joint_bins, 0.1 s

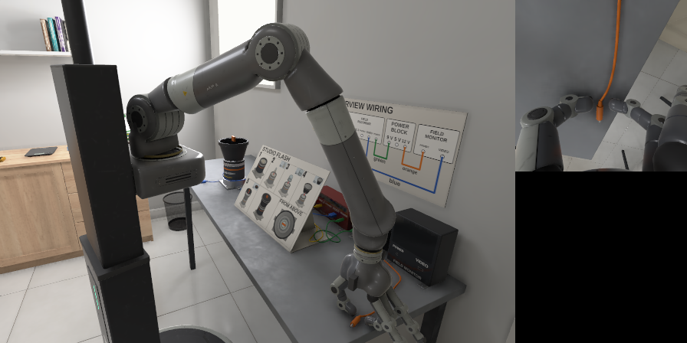R joints 68 61 6 92 -22 30 27, 318 -517 4, 0 -3 -100, 6 -100 3, 23, tips 0 -24 158, 30 125 157, 0 23 160, -30 123 158. Torso joints 874. Base. Camera -235 -783 579, 61 72 -33, 77 -64 1

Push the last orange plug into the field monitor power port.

128 128 128 128 128 128 128 27 128 129 128 128 128 128 128 127 128 128 128 128 128 128 128 128
